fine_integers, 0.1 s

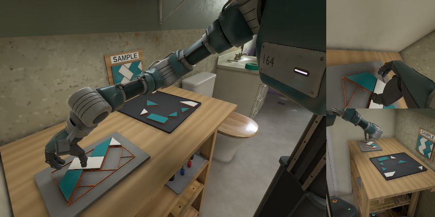R 579 -40 65, 1 -9 -100, 100 2 1, 54, tips 15 12 124, 24 81 125, 6 81 125, -10 42 63, -22 39 57. Base. Camera 294 263 424, 3 -87 -49, -100 -2 -1
57943,-4030,6515,21511,21884,-808,5416,1519,1202,12433,2430,8116,12510,620,8120,12510,-1017,4211,6286,-2170,3938,5651,0,0,0

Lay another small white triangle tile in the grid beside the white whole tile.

56555,-8815,6813,22599,20909,-749,5419,1528,1171,12434,2332,8114,12511,616,8139,12512,-1019,4150,6440,-2092,3882,5958,-12,0,-1
